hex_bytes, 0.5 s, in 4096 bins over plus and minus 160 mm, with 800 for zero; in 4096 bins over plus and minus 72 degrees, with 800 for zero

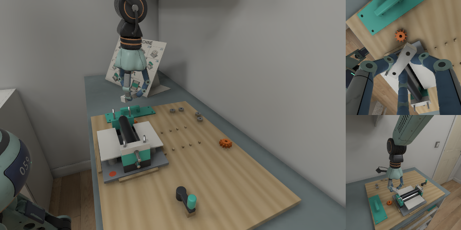R -129 237 560, -7 100 5, 82 9 -57, 28, tips 0 -20 150, 20 11 146, -20 11 146. Base. Camera 1237, 1 49 87, 100 -3 0

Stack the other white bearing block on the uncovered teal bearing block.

5B883F83281B84FAFDE8F800800800800800800800800800800800800
